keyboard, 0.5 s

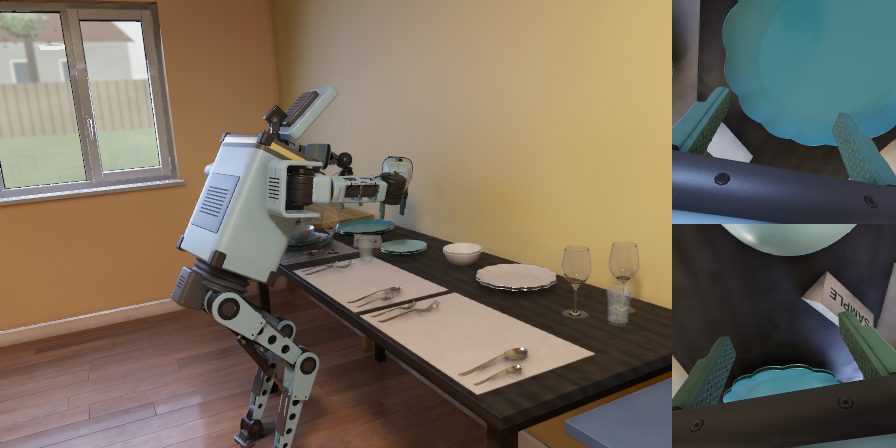R 204 429 2178, -10 98 18, -86 0 -51, 90. L 43 427 2435, 10 98 -17, 85 0 52, 90. Base. Camera 566, -1 21 98, 100 7 0

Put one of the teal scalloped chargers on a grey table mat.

B 48 68 2.3
